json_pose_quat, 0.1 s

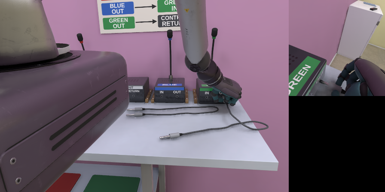R 700 -243 20, 41 8 -91, 20 -98 1, 3, tips 19 34 106, 18 57 108, 6 46 62, -10 43 55, -22 42 50. Base. Camera -139 -214 328, 90 30 -32, 30 -95 -5
{"arm": {"position": [0.700, -0.243, 0.020], "rotation": [0.019, -0.971, -0.101, -0.214], "gripper": 0.003, "thumb": [0.019, 0.034, 0.106], "index": [0.018, 0.057, 0.108], "middle": [0.006, 0.046, 0.062], "ring": [-0.010, 0.043, 0.055], "little": [-0.022, 0.042, 0.050]}, "base": [0.000, 0.000, 0.000]}

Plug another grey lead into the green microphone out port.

{"arm": {"rotation": [0.020, -0.972, -0.103, -0.213], "gripper": 0.000, "thumb": [0.020, 0.042, 0.102], "index": [0.020, 0.049, 0.104], "middle": [0.007, 0.045, 0.062]}}
